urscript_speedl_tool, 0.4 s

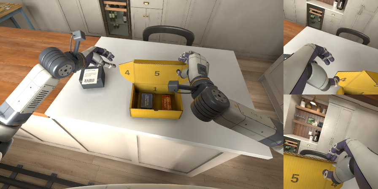R 152 342 411, -21 64 74, 29 -68 67, 31, tips 15 24 124, 23 70 126, 6 70 125, -10 40 66, -22 39 59. L -130 369 469, 74 64 23, 30 0 -95, 40, tips 16 -20 124, 23 -76 125, 6 -75 125, -10 -40 66, -21 -39 59. Base. Head 0 52. Camera 592, 0 79 62, 100 0 0

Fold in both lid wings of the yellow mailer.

speedl(in_tool([-0.195, 0.030, 0.007, 0.67, 0.42, 0.60]), a=5) # right
rq_move(173) # right
set_thumb([0.000, 0.000, 0.000]) # right
set_index([0.000, 0.000, 0.000]) # right
set_middle([0.000, 0.000, 0.000]) # right
set_ring([0.000, 0.000, 0.000]) # right
set_little([0.000, 0.000, 0.000]) # right
speedl(in_tool([-0.001, -0.001, 0.007, 0.00, 0.00, 0.00]), a=5) # left
rq_move(206) # left
set_thumb([0.000, -0.017, -0.003]) # left
set_index([0.000, 0.013, 0.000]) # left
set_middle([-0.001, 0.012, -0.001]) # left
set_ring([-0.002, 0.000, -0.003]) # left
set_little([-0.001, 0.000, -0.004]) # left
set_base([0.000, 0.000, 0.000])
set_head([0.00, 0.00])
